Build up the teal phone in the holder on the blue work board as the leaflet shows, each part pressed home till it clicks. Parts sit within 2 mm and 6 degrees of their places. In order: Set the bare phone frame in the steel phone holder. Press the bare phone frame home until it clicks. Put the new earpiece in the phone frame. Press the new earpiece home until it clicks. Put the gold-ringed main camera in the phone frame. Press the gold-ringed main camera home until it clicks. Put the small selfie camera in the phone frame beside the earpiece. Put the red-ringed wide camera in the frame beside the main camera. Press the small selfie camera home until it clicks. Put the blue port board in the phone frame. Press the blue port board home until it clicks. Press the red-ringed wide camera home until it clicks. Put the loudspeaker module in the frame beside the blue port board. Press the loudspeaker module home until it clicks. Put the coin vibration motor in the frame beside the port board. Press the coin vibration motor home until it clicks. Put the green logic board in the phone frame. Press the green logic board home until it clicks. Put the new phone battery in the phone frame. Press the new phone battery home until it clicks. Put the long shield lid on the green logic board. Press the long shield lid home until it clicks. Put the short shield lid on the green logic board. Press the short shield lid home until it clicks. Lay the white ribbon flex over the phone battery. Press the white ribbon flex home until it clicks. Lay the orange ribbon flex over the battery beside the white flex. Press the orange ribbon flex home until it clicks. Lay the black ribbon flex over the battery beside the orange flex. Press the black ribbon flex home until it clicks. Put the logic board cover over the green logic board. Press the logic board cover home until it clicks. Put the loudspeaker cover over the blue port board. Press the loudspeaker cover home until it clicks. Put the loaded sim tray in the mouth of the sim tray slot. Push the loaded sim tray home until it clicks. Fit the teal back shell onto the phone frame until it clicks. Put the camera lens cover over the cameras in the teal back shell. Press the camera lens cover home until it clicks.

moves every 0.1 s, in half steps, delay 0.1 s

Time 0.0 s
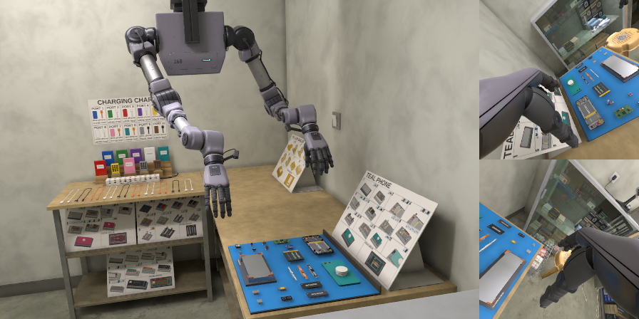C513 R483603535500600500518500402096t515488623i526605624m505606625r484606622l460602603e429524618 L566591599500600500482500598096t515512623i526395624m505394625r484394622l460398603e540538702

hold
R487504495497502501500 L497486490498502499500
R467508485495506502500 L493466475497502497500
R447512476494508504500 L489448463496504494500
R437514470492510503500 L485434457495504491500
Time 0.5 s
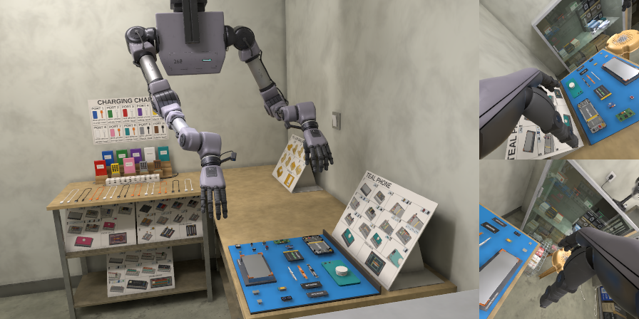C513 R477605532498600497515497401096t515488623i526605624m505606625r484606622l460602603e427525618 L565585595502600498483503599096t515512623i526395624m505394625r484394622l460398603e540539699

R430516471490512504500 L485424457493504491500
R421516470489512506500 L483416456491504490500
R418514469489512506500 L485408457491504490500
R412510467487512506500 L486402460491504490500
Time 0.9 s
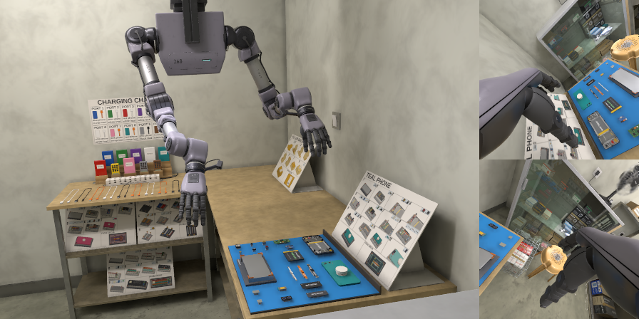C513 R460608525494599490506490401096t515488623i526605624m505606625r484606622l460602603e420528618 L561567586509599492487510599096t515512623i526395624m505394625r484394622l460398603e538541691

R407512469484512507500 L486396466492502488500
R404512472484510507500 L485394474490500487500
R402506471486510507500 L485392479489500489500
R401502473486510507500 L486392486489498489500
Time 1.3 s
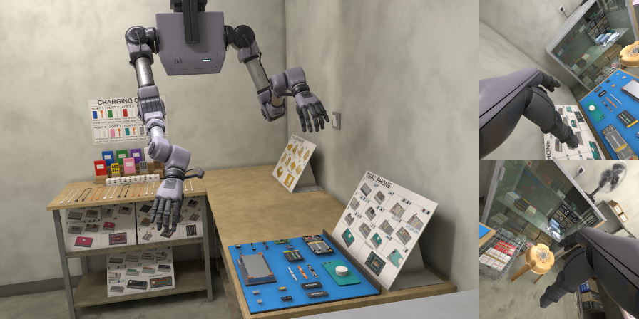C513 R440610518488597480499480402096t515488623i526605624m505606625r484606622l460602603e411531618 L559545579517597484489518598096t515512623i526395624m505394625r484394622l460398603e535542680

R406502477486510507500 L490396494489498489500
R409500478486508507500 L489404500490496492500
R415496481486506507500 L489406506490496492500
R418494484486506507500 L489414511490496494500
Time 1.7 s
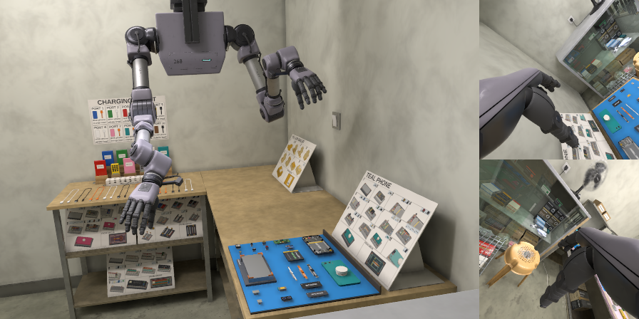C513 R420609513482594471495470405096t515488623i526605624m505606625r484606622l460602603e402534620 L556523579525594477488527596096t515512623i526395624m505394625r484394622l460398603e533541669

R425496489489504506500 L490424515491496494500
R434494488489504506500 L491432516493494495500
R440492489491504505500 L491442516493494497500
R449492492491502505500 L495452517493496497500
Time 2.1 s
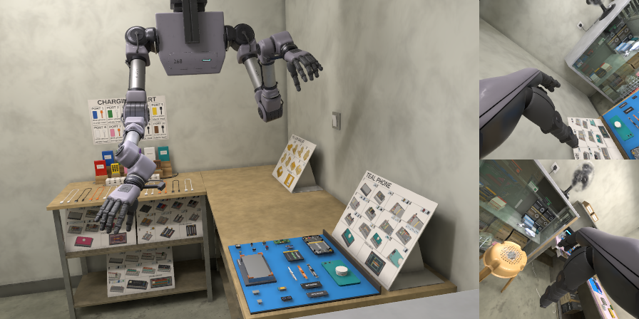C513 R404608511477591465493463408096t515488623i526605624m505606625r484606622l460602603e396535621 L554508582529591472485534593096t515512623i526395624m505394625r484394622l460398603e531539660

R465494495 L497468514
L498486506498498499500
hold
hold
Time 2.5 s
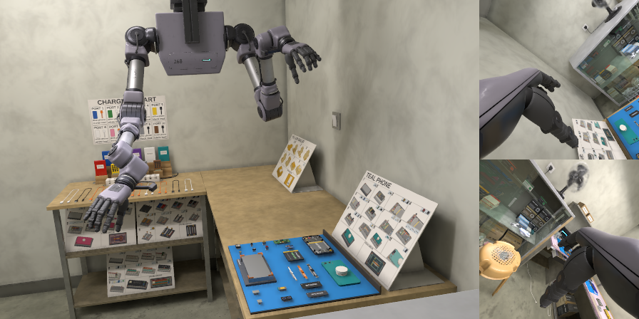C513 R400607510475590463494460408096t515488623i526605624m505606625r484606622l460602603e393535621 L554503584530591470484536592096t515512623i526395624m505394625r484394622l460398603e530539658

hold
R497500501498500499500
R490496498496500500500
R479492498489498500500
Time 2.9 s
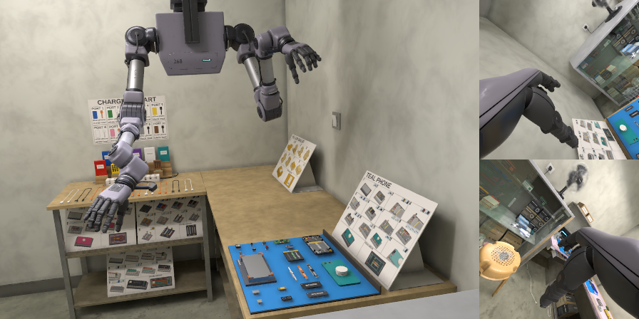C513 R399607510475589462493459409096t515488623i526605624m505606625r484606622l460602603e393535622 L554503584530591470484536592096t515512623i526395624m505394625r484394622l460398603e530539658

R467486497483496500500
R456480502477494497500
R451472504472488495500
R449466509469482496500
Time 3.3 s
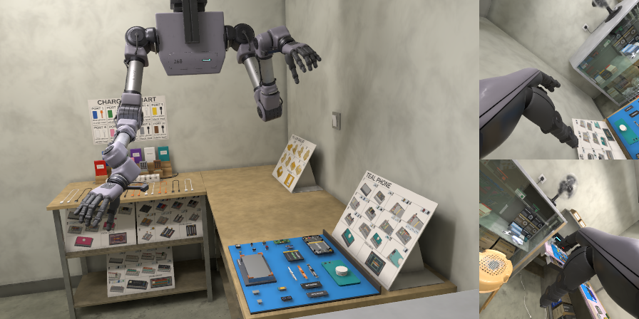C513 R391602509479582447497445416096t515488623i526605624m505606625r484606622l460602603e387538628 L554503584530591470484536592096t515512623i526395624m505394625r484394622l460398603e531539658

R451462519472476495500
R459462531477468493500
R466464547483462493500
R477468562493456495500e433506570
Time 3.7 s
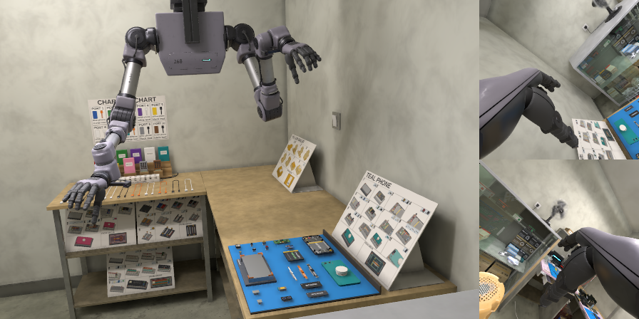C513 R383594515496572431512432428096t515488623i526605624m505606625r484606622l460602603e374541640 L554503584530591470484536592096t515512623i526395624m505394625r484394622l460398603e531539658

R484474576504454495500
R489484591519454497500
R489492601528456500500
R485500606536464506500
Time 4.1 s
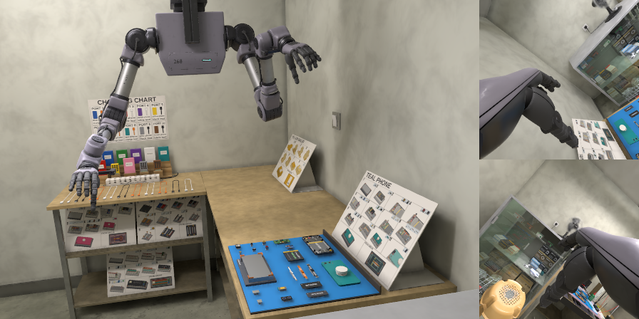C513 R381591534519579442535439429096t515488623i526605624m505606625r484606622l460602603e360540655 L554503584530591470484536592096t515512623i526395624m505394625r484394622l460398603e531539658

R479504610543472511500
R474504608546480514500
R470502600545488516500
R467498592542494519500
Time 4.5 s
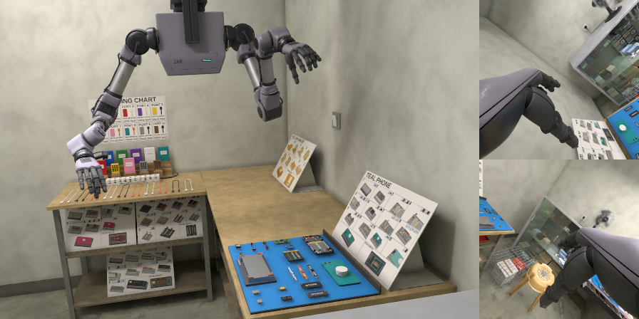C513 R376592558518595474551468420096t515488623i526605624m505606625r484606622l460602603e347534668 L554503584530591470484536592096t515512623i526395624m505394625r484394622l460398603e531539658

R468494580535500521500
R469490565529504518500
R473490550524506516500
R479492535516506513500
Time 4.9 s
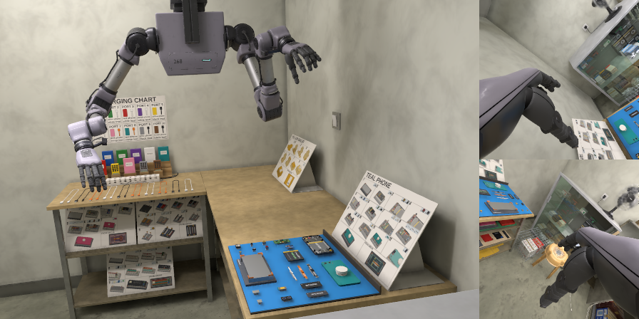C513 R369590573504600495552493415096t515488623i526605624m505606625r484606622l460602603e339528674 L554503584530591470484536592096t515512623i526395624m505394625r484394622l460398603e531539658

R488494525511504509500
R495496513
hold
hold
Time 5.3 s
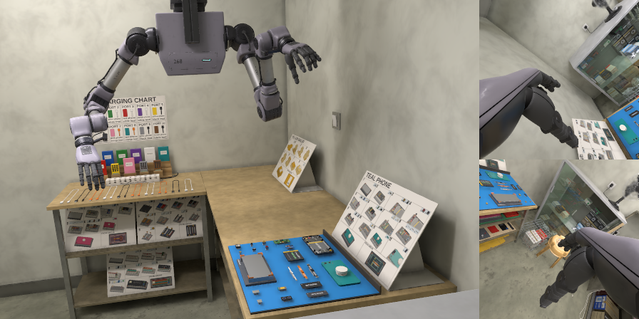C513 R367590577500600500551500414096t515488623i526605624m505606625r484606622l460602603e337526675 L554503584530591470484536592096t515512623i526395624m505394625r484394622l460398603e530539658

hold
B500500502
B499500507
B499500515
B498500523
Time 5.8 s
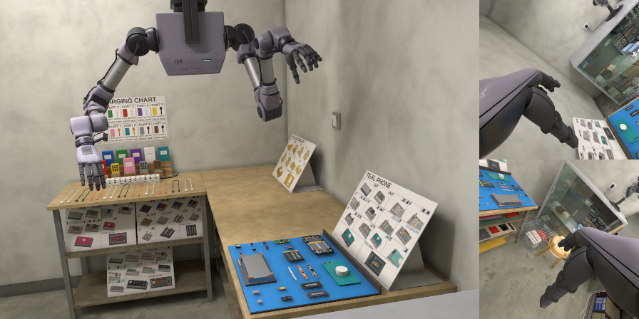C513 R369590576500600500552500415096t515488623i526605624m505606625r484606622l460602603e338526673 L556503586530591470482536592096t515512623i526395624m505394625r484394622l460398603e531539660

B497500532
B497500540
B496500548
B496500555
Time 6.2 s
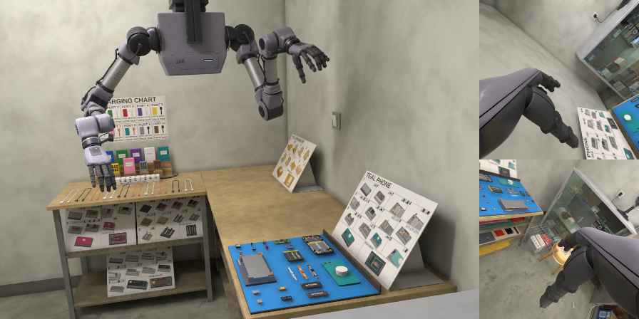C513 R382590569500600500562500421096t515488623i526605624m505606625r484606622l460602603e340526662 L566503600534591474472536589096t515512623i526395624m505394625r484394622l460398603e533539671

B495500561
B494500567
B494501570
B494501575
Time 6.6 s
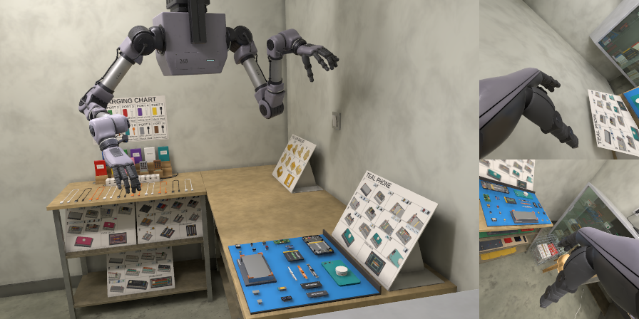C513 R405590561500600500576500435096t515488623i526605624m505606625r484606622l460602603e346526644 L580503628538591481455536582096t515512623i526395624m505394625r484394622l460398603e534539690

B494500578
B493500580
B493500583
R500500500500500500500 B493500586
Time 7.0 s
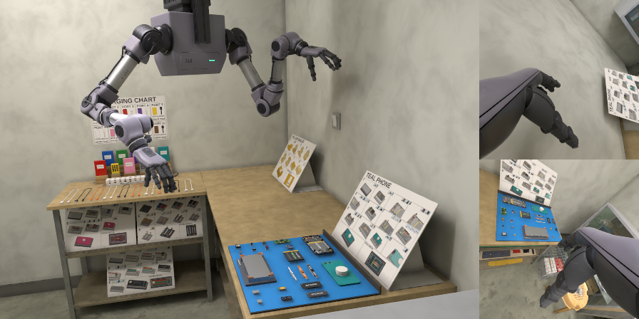C513 R436590557500600500589500455096t515488623i526605624m505606625r484606622l460602603e359526624 L590503664541591490437536569096t515512623i526395624m505394625r484394622l460398603e530539714

B493500583
B493500582
B493500582
B493500580
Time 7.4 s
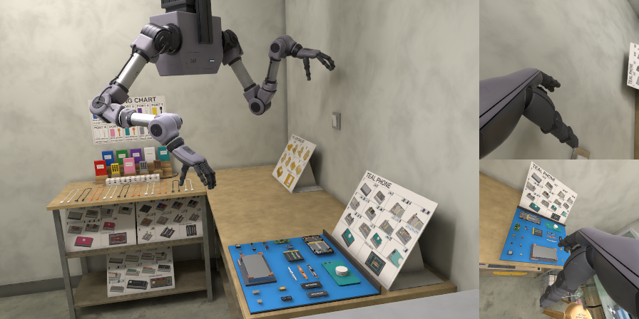C513 R467590561500600500598500478096t515488623i526605624m505606625r484606622l460602603e376526607 L591503702542591501422536551096t515512623i526395624m505394625r484394622l460398603e520539736

L500500500502500501500 B494500577
B494500572
B495500566
B495500559
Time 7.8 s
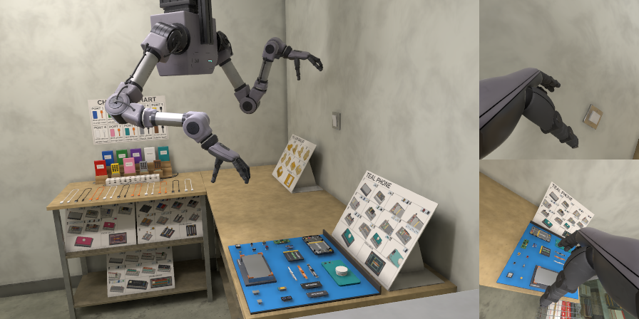C513 R493590571500600500600500499096t515488623i526605624m505606625r484606622l460602603e394526596 L583503735541591510413536534096t515512623i526395624m505394625r484394622l460398603e508538753

B495500552
B496500547
B497500539
B498500531
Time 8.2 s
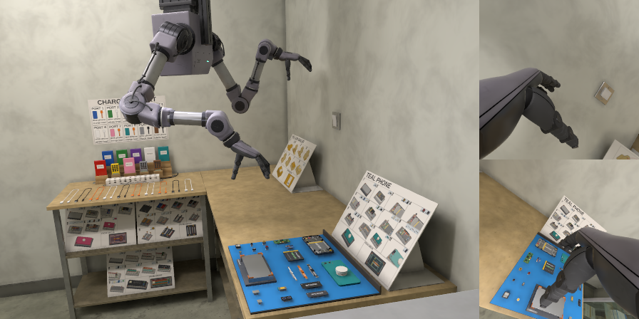C513 R509590580500600500599500513096t515488623i526605624m505606625r484606622l460602603e407526591 L575503755539591516409536521096t515512623i526395624m505394625r484394622l460398603e498538762

B498500523
B499500514
B499500506
hold
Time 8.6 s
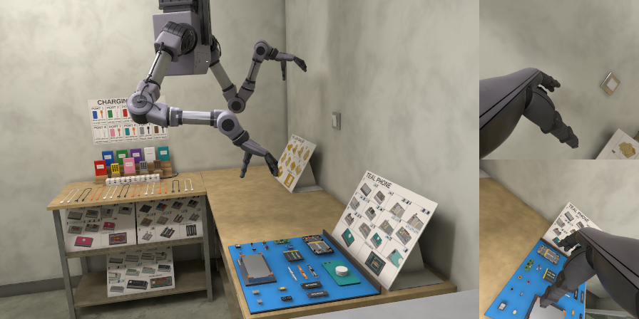C513 R514590583500600500598500518096t515488623i526605624m505606625r484606622l460602603e411526589 L571503762538591518408536517096t515512623i526395624m505394625r484394622l460398603e494538765

hold
hold
hold
R500502500 L500502500
R500510500e500510500 L500510500e500510500
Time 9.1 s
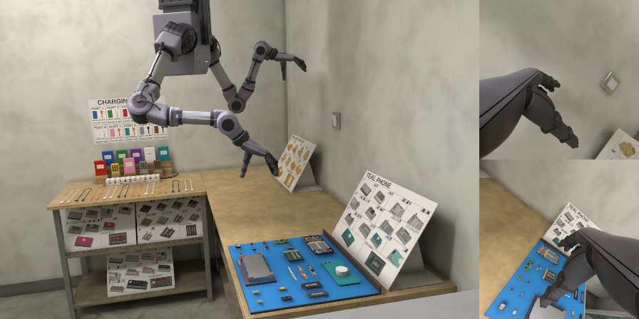C513 R513590583500600500598500518096t515488623i526605624m505606625r484606622l460602603e411526590 L571503762538591518408535517096t515512623i526395624m505394625r484394622l460398603e494539765

R500520500e500522500 L500520500e500522500
R500532500e499532497 L500532500e502532501
R500540500e500540500 L500540500e500540500
R500548500e500546504 L500548500e493546501
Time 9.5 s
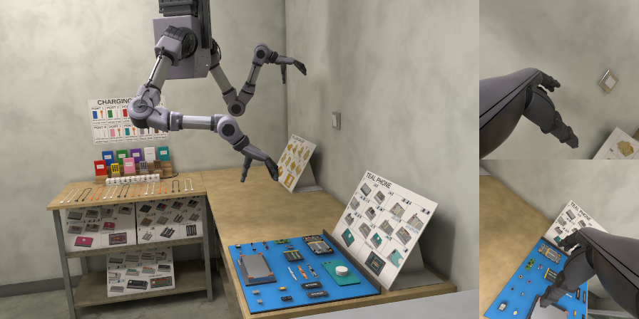C513 R513596583500600500598500518096t515488623i526605624m505606625r484606622l460602603e411532590 L571510762538591518408535517096t515512623i526395624m505394625r484394622l460398603e493545765

R500552500e503548508 L500552500e488546502
R500548500e502546505 L500548500e493544501
R500544500e499544502 L500544500e497542501
R500542500e500542500 L500542500e500542500
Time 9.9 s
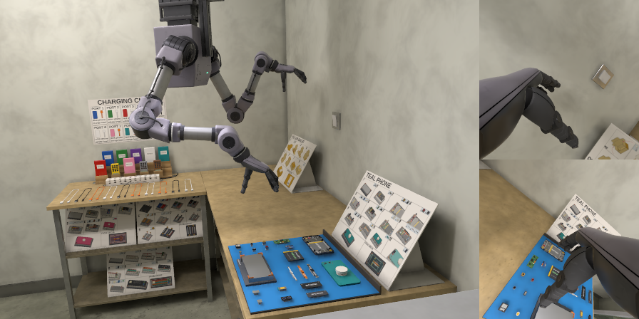C513 R513607583500600500598500518096t515488623i526605624m505606625r484606622l460602603e412542591 L571521762538591518408535517096t515512623i526395624m505394625r484394622l460398603e492555765

R500538500e499540497 L500538500e502540501
R500538500e501540498 L500540500e502540501
R500542500e500542500 L500542500e500542500
R500542500e500542500 L500542500e502542501
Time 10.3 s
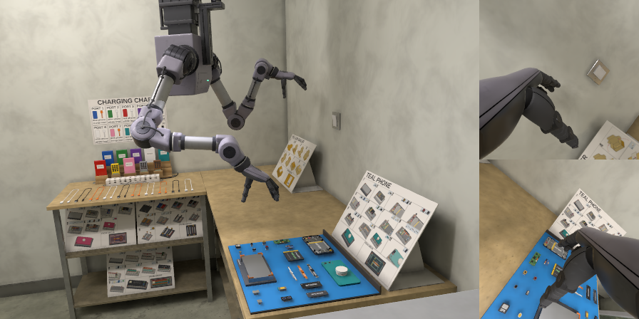C513 R513616583500600500598500518096t515488623i526605624m505606625r484606622l460602603e411551591 L571530762538591518408535517096t515512623i526395624m505394625r484394622l460398603e492564765

R500540500e500540500 L500540500e502540501
R500542500e500542500 L500542500e500542500
R500544500e500544500 L500544500e500544500
R500542500e500544500 L500542500e502544501
